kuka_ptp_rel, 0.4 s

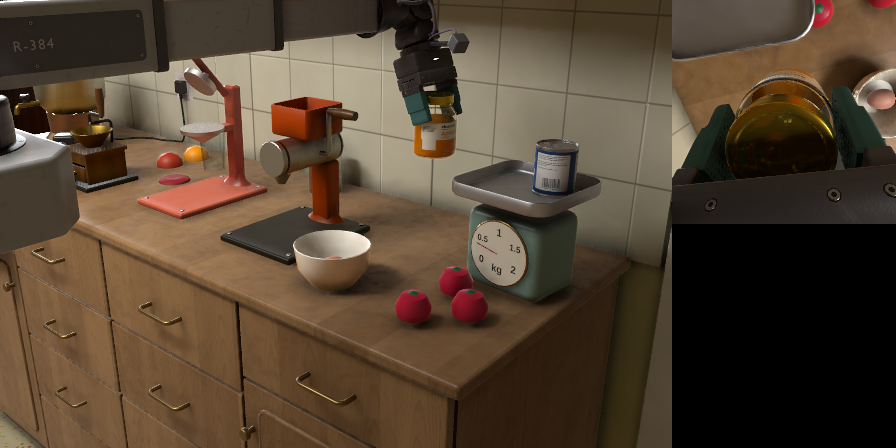R joints 6 169 177 -22 -90 89, 786 -144 286, -3 -37 -93, -100 8 0, 69. Torso joints 896. Camera -240 -869 554, 68 64 -35, 68 -73 -1

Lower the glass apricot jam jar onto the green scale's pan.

PTP_REL {A1 4.59, A2 2.3, A3 2.2, A4 0.70, A5 4.77, A6 -12.14}
GRIP(59.3)
